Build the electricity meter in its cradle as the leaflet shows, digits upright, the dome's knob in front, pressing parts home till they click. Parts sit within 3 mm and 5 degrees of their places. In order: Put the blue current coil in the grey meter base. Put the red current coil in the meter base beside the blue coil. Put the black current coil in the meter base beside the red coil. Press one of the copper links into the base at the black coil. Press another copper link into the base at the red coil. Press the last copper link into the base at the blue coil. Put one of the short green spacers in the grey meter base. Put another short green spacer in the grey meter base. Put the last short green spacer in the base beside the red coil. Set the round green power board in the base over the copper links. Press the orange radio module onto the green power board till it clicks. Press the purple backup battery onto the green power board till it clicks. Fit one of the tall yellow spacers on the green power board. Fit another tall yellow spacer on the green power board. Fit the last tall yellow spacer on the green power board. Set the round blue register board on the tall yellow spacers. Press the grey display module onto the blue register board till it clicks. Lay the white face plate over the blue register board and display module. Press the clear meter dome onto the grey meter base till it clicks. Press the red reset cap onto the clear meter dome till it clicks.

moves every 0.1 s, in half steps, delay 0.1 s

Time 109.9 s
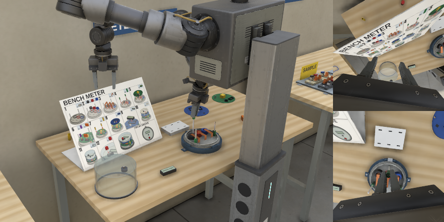C525 R532691642486599510554499584011e518595683 L438643608500600500600500503060e428547555

R502552501
R500560500e527568524
R500558500e533574526
R502548501
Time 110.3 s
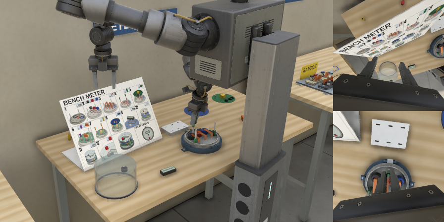C525 R532703642486599510553499585011e523608686 L438643608500600500600500503060e428547555

R502532501
R500520500
R501510498
hold
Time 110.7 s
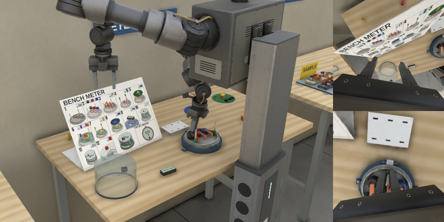C525 R532708642486598510553499585011e525613687 L438642608500600500600500503060e428547555

hold
hold
R500502500498500499511
hold
hold
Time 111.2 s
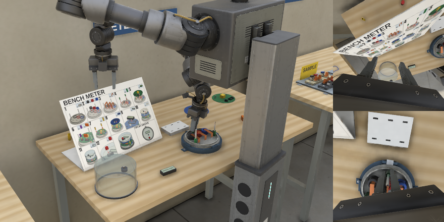C525 R532708642486599510553499585018e525613688 L438643608500600500600500503060e428547555

hold
R500494500
R500484500
R500466500
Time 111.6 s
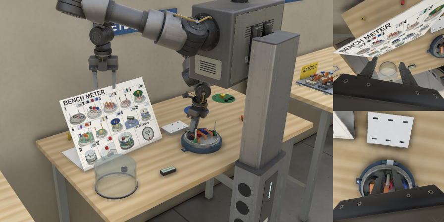C525 R532707642486599510553499585022e524612688 L438643608500600500600500503060e428547555

R500446500
R503432502
R505428509e476434495
R513432525500502500500e479418501
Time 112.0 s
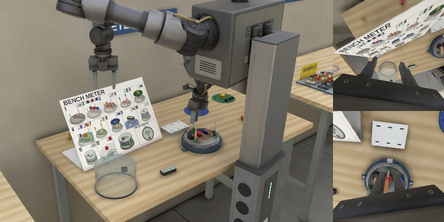C525 R533694643486599509553499585022e520601687 L438643608500600500600500503060e428547555

R526438548e489418524
R538456569500504497519e513446558
R543474586498504496500e537472596
R545496595497504498500e559494616
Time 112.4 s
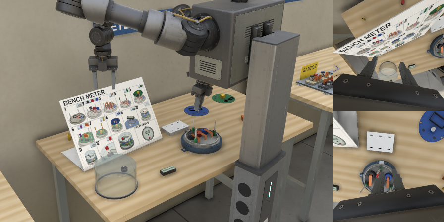C525 R539684656487599509555499583038e522589698 L438643608500600500600500503060e428547555

R547512599497506498500e584512633
R546520601498506496500e611518644
R544524600496506495500e639518640
R546526601497506498500e663516633
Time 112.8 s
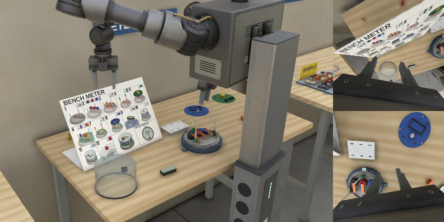C525 R549687677490599507559500581041e545592727 L438643608500600500600500503060e428547555

R544524600497506498500e684526612
R548524602497504498500
R546524604498504496500
R545524603498506496500
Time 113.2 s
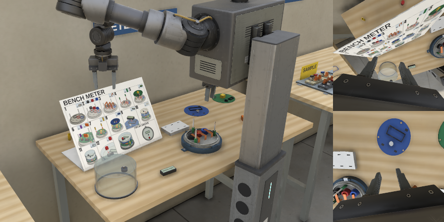C525 R558693699493600505562500579041e583595746 L438642609500600500600500503060e428547555

R543522601497506498500
R543522599498504499500
R544524600498504499500
R546524601497506498500e582484498
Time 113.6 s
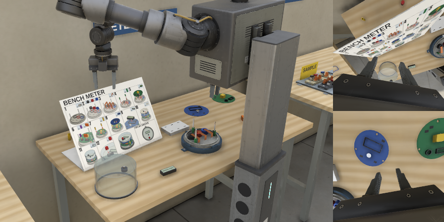C525 R568698720495600503565501576041e611593750 L438643608500600500600500503060e428547555

R544524600498506496500
R542522600498504496500
R543522599498504496500e552506492
R543522599498506499500
